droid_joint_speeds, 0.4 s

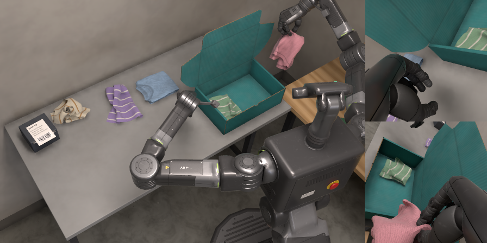R joints 98 34 -62 48 107 -102 -61, 572 -259 315, 0 0 -100, 11 99 0, 4, tips 9 18 124, 19 31 116, 5 43 119, -11 42 119, -28 49 110. L joints 82 69 -76 123 69 -61 33, 450 231 168, 5 -2 -100, -91 42 -5, 25, tips 15 -27 124, 21 -67 125, 4 -66 125, -13 -67 122, -28 -69 110. Torso joints 286. Base. Camera -535 726 1560, 54 -26 -80, -38 -92 3

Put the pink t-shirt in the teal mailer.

[-0.11, 0.11, -0.01, 0.09, -0.13, 0.26, 0.21, 1.00, 0.000, 0.000, 0.000, 0.000, 0.000, 0.000, 0.000, 0.000, 0.000, 0.000, 0.000, 0.000, 0.000, 0.000, 0.000, 0.00, 0.00, 0.00, 0.00, 0.00, 0.00, 0.00, 0.74, 0.000, 0.000, 0.000, 0.000, 0.000, 0.000, 0.000, 0.000, 0.000, 0.000, 0.000, 0.000, 0.000, 0.000, 0.000, 0.000, 0.000, 0.000, 0.000]
